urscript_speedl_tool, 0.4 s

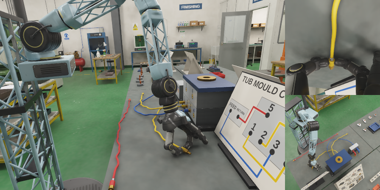R 149 454 645, 26 94 -24, 80 -7 60, 10, tips 0 -20 155, 30 122 159, 0 13 158, -30 104 172. Camera 457, -2 30 95, 100 5 0

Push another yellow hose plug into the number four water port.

speedl(in_tool([-0.018, 0.006, -0.057, 0.01, -0.05, -0.01]), a=5)
rq_move(255)
set_thumb([0.000, 0.000, 0.000])
set_index([0.000, -0.006, 0.003])
set_middle([0.000, 0.000, 0.000])
set_ring([0.000, -0.008, 0.002])
